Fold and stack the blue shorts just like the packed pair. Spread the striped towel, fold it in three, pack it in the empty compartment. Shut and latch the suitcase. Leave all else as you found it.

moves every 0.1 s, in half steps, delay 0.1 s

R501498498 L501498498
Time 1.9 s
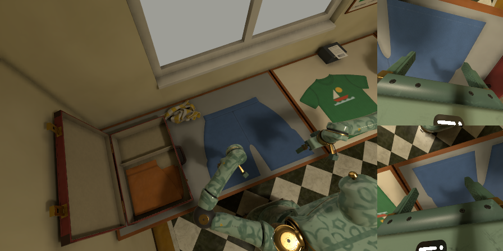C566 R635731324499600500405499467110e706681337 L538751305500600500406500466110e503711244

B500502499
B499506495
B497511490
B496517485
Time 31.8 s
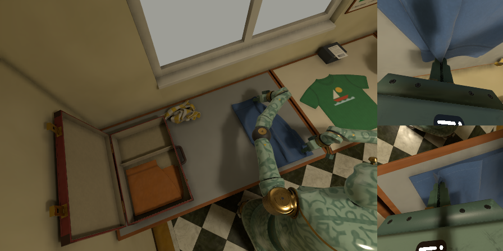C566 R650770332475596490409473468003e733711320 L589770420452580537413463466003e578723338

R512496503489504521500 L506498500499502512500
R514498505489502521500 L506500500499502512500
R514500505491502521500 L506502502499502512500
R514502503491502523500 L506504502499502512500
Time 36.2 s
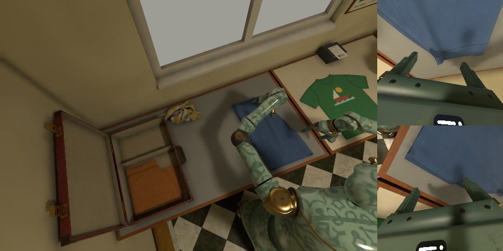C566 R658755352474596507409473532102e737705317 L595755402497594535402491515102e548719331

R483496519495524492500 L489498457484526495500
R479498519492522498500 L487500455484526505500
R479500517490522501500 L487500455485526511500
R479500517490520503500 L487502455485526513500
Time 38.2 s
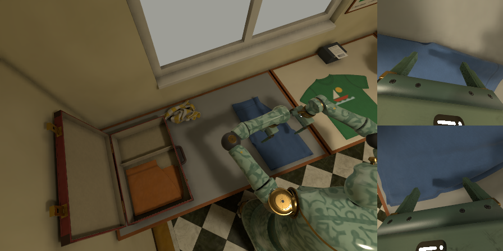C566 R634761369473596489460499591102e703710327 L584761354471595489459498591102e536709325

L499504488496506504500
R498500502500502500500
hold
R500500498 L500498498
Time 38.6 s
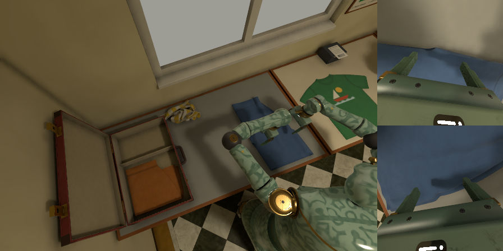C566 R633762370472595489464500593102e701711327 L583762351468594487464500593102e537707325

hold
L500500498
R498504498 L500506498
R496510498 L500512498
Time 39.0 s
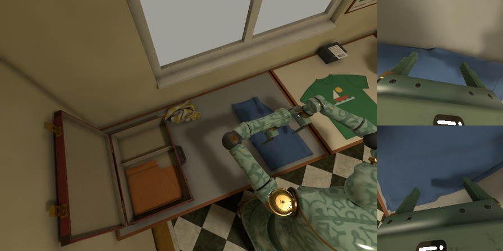C566 R633762370472596489464500593102e701711327 L583762351468594487464500593102e537707325

R496518498 L500518498
R494524496 L498526498
R492530496 L498530498
R492534496 L498532498502500498500
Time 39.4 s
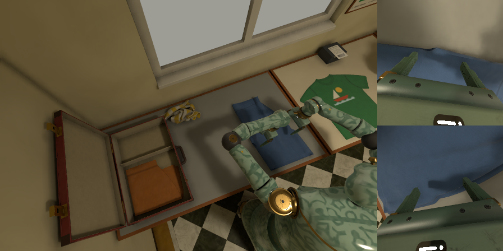C566 R632766370472596489464500593102e700713327 L583766351468594487464500593102e536710325

R492532496 L498532498
R492528496 L498528498
R494522496 L500522498
R498514498 L500516498
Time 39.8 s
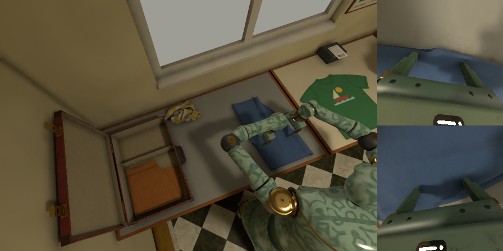C566 R630773369472596489464500593102e699717327 L583773350468594488464500593102e536715325

R498506498 L500508498
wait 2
R500504498
hold
L500502500
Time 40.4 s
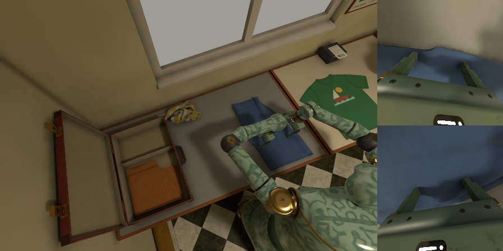C566 R630774369472596490464499593102e699718327 L583775350469594488464500593102e536716325

R500506498 L500504500
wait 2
R498506498498500500490 L500504498500500500490
R498506498498500500490 L500504498500500500490
R500506498500500500490 L500504500500500500490
R500506498500500500490 L498504500500500500490
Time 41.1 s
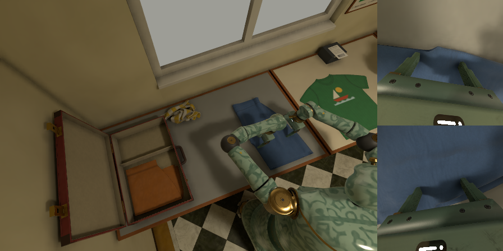C566 R630775369472596490464500593092e698718327 L583775350469594488464500593092e536717325

R500506498498500500490 L498504500500500500490
R500506500498500500490 L498504500500500500490
R500506500500500500490 L500504500500500502490
R500506498500500500490 L500504500500500502490
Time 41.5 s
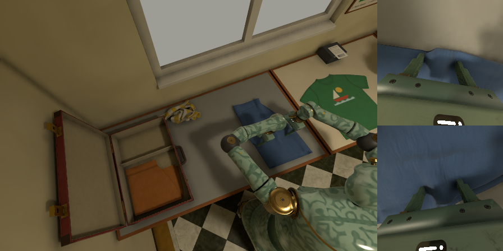C566 R630775369472595489464500593073e699718327 L583775350469594488464500593073e536717325

hold
R500506500498500500497 L498504498500500500497
hold
hold
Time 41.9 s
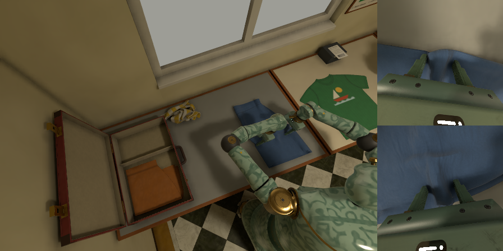C566 R630774369472595489464500593061e699719327 L583775350468594488464500593061e536716325

L498504500
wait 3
R500506498500500498490 L498504500500500500490
R500506500500500498490 L498504500500500500490
R500506500500500500490 L498504498500500500490
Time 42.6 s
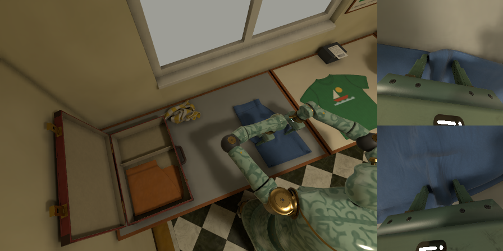C566 R630774369472595489464500593052e699718327 L583775350468594488463500593051e536716325

R500506498500500500490 L498504498500500500490
R500506498500500500490 L500504500500500500490
R500506498498500500490 L498504500500500500490
R502506500498500500490 L498504500500502500490
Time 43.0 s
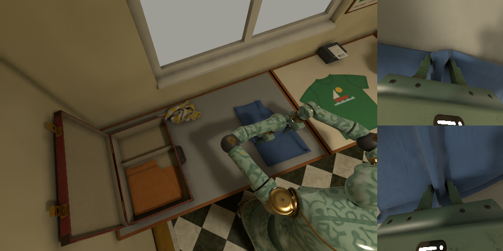C566 R630774369472595490464499593033e699718327 L583775350469594488463500593034e536716325

R500506500500500500490 L498504500500502500490
R500506498500500498490 L500504500500500502490
R502506498498500498490 L500504500500500502490
R502508500498500500492 L498504500500500500491
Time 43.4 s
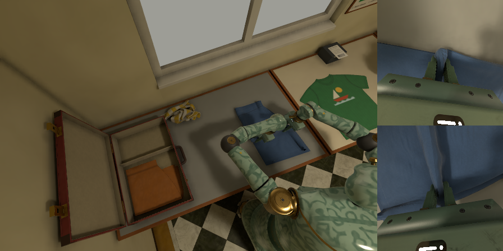C566 R630774369472595490464499593016e699718327 L583775350468594488464500593018e536716325

R502508500500500500492 L498504500500500500492
R502508500500500500494 L498504500500500500493
R502508500500500498494 L498504500500500500494
L498504500500500500495
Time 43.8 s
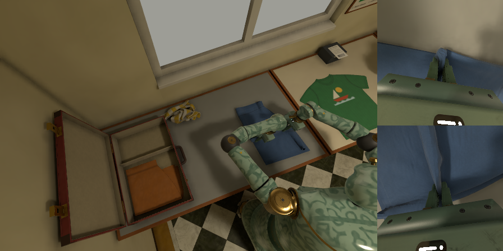C566 R630774369472595490464499593008e699718327 L583775350468594488464500593011e536716325

L498504500500500500494
L498504500500500502495
hold
hold
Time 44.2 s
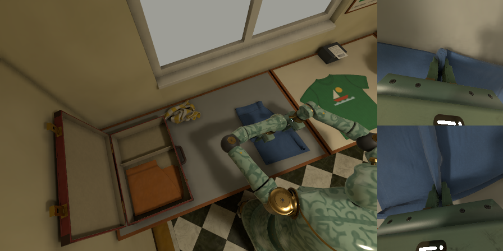C566 R630774369472596490464500593008e699718327 L583775350468594488464499593011e536716325

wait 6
R502500500 L498496500
R502492500 L498488500
R502480500 L498476498
R502466500 L498464498
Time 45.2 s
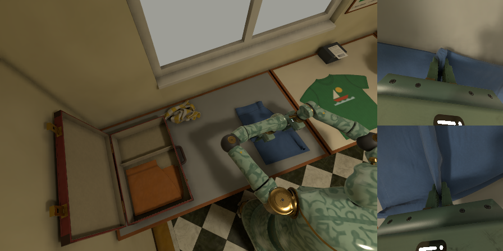C566 R630774369472596489464500593008e699718327 L583774350468594488464499593011e536715325

R502458498 L500456498
R502456498 L500456498
R504454500 L498454498
R504454500 L498454498
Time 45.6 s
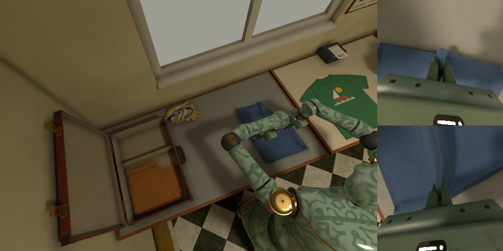C566 R630766369472596489464500593007e699713327 L583766350468594488464499593011e536709325

R502456500 L500458498
R502462500 L500462498
R502470500 L498470498
R502478500 L498478498
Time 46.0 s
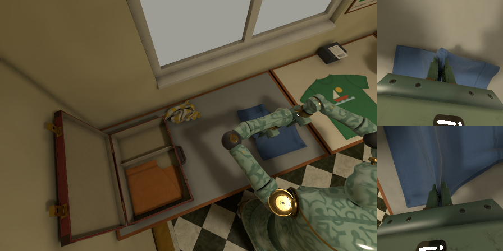C566 R630757369472596489464500593007e699708327 L583757350468594488464499593011e536702324

R502488500
hold
hold
hold
R502498500500500500500
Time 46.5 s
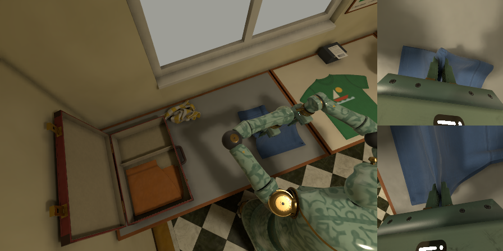C566 R630754369472595489464500593007e699706327 L583754350468594488464500593011e536700324

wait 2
R502488500 L498486500
R502474500502500500500 L498472500502500500500
R502456500504500500500 L498456498504500502500e503454490
R502444500506500502500 L498446496504500502500e505440486
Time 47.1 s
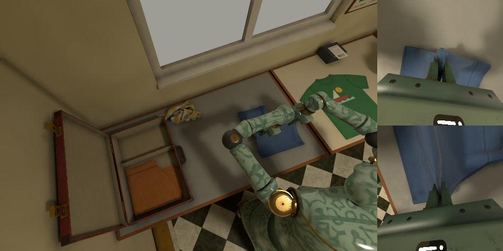C566 R630752369472595490463499593007e699705327 L583751350468594489464499593011e536698323

R504436500506500502500e508482497 L498436498506500502500e509430483
R504434500506500502500e504470496 L498434500506500504500e509434481
R504436500506500502500 L498436500506500504500e513440481
R504436500508502500500 L498436498506500504500e511444479
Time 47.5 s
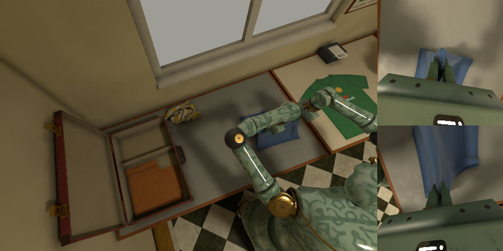C566 R630739369470595493463495593007e700699326 L583739350467594492464495593011e537685320

R502440500508502500500 L498440498506500504500e509448477
R504444502508504502500 L498444502508504504500
R506448500510508503500 L498448506512508505500
R510450501514512503500 L499450510514512505500
